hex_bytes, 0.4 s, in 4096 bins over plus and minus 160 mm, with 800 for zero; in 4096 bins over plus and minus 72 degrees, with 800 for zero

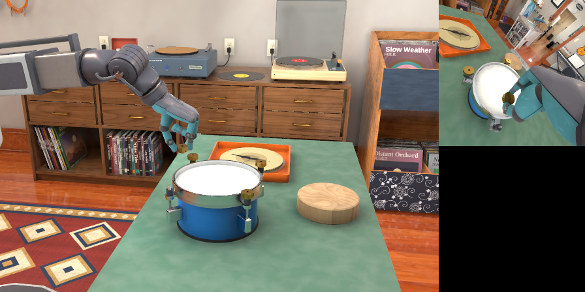R -86 380 1025, 0 100 1, 98 0 20, 5, tips 15 29 121, 16 65 123, 7 32 71, -8 28 65, -17 31 57. Base. Camera 592, 0 35 94, 100 0 0

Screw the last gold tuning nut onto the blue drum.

6276749898007FC7B5FFF800800800800800800800800800800800800800800800800800800
